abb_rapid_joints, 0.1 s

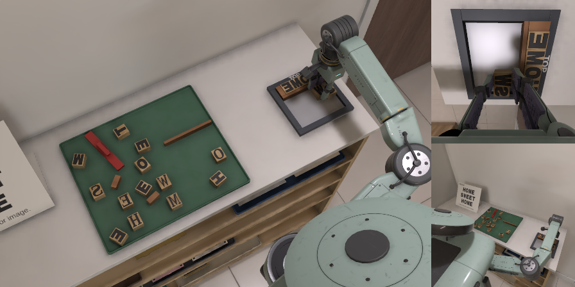R joints 93 103 -81 82 -78 100 -90, 583 -439 51, 0 0 -100, 99 -16 0, 35. Torso joints 568. Base. Camera 147 267 1226, 36 -27 -89, -61 -79 -1
MoveAbsJ [93.5,103.2,-81.0,82.4,-77.7,100.4,-89.9], vmax, fine, tool0;
g_MoveTo 34.8;
Set_torso [567.9];
Set_base [0.0,0.0,0.0];

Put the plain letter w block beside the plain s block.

MoveAbsJ [93.9,102.5,-81.5,83.0,-78.3,99.7,-89.9], vmax, fine, tool0;
g_MoveTo 0.0;
Set_base [-0.2,-0.1,0.0];
